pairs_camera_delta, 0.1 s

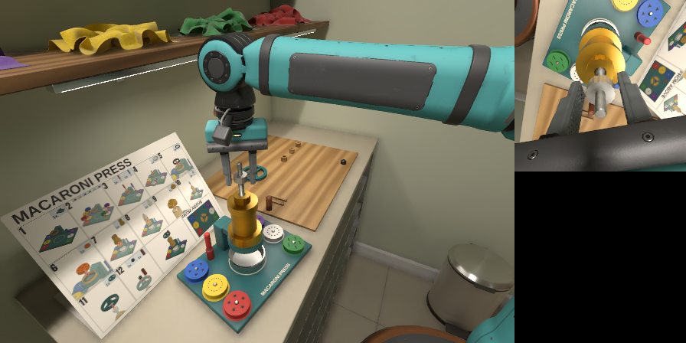R -34 13 543, 4 85 53, -100 6 -3, 38. Camera 559, -4 -85 -52

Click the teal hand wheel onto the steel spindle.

position x=+1 y=-30 z=-18 rotation rx=+0.0 ry=-0.5 rz=-0.3
